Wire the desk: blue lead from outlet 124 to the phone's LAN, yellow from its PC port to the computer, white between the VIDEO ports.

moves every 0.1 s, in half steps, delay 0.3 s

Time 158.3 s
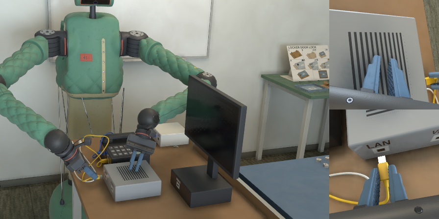C518 R441696624561575524537500407015e317629698 L477687622478577439404471498014e553632765

hold
R509496504502500498500
R516496507
R516498507
R511496506500502500500
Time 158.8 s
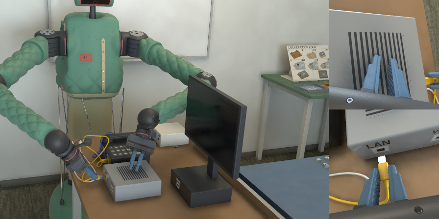C518 R441697624561575524537500407015e317629698 L477687622478577440404471498014e553632765

R507496507
R507496505
R507496505
R509496504
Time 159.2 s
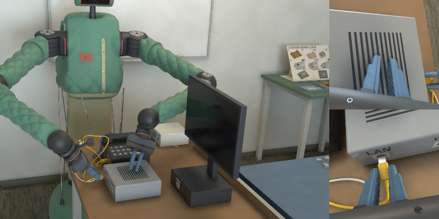C518 R444697625562575525536500407015e319630698 L477687622478577440404471498014e553632765

R509496504
L496510503
hold
hold
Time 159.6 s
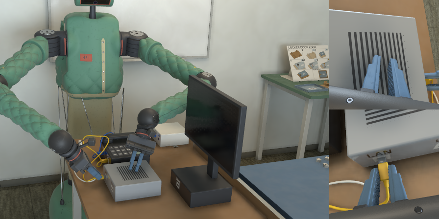C518 R444697626562575524536501407015e319629698 L477687622478577440404471498014e553632765

R509496506
R514496507
R516496507
R516496509
R518496509
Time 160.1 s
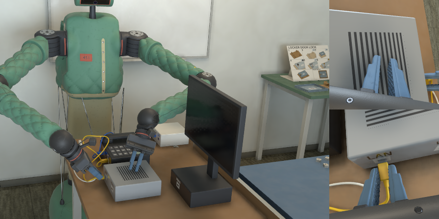C518 R445697626562575524536501407015e320629698 L477687622479577440404472498014e553632765

R518496509
R518496509
hold
hold
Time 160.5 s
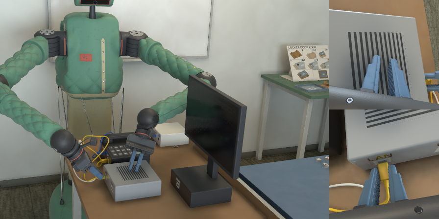C518 R446697626561575524536501407015e320629698 L477687622479577440404472498014e553632765

R507496505
R503496504
R500496502
R498496500
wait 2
R498496500500500500517
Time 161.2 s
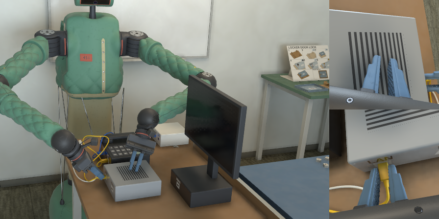C518 R447697626562575524536501407015e321630698 L477687622479577439404471498014e553632765

hold
hold
hold
R496492501 L498504502
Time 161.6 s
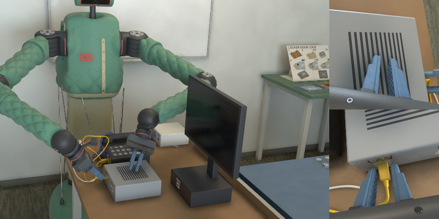C518 R446697626562575525536501407031e321630698 L477687622478577439404471498014e553632765

R489484498 L498494502
R478472494 L498472502
R467456490 L496444503
R461448488e496480499 L497432505
